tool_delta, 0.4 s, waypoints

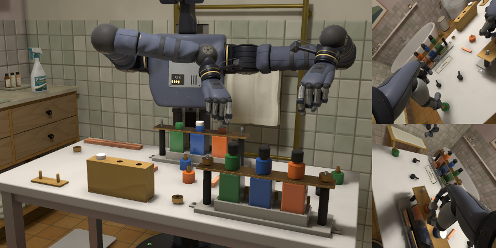R 105 295 1201, -1 100 -1, 29 -1 -96, 10, tips 17 29 107, 18 63 108, 6 45 62, -10 43 56, -22 42 51. L 328 235 1091, 0 100 0, 61 0 79, 36, tips 15 -12 112, 15 -82 113, 6 -43 74, -10 -40 66, -21 -39 60. Base. Camera 1277, 0 24 97, 100 0 0

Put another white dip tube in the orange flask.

R500501510500500500490t501508496i502490495m500500500r500500500l501499501 L500500500500500500501t499500499i500500499m500500499r500500500l500500500 B500500500
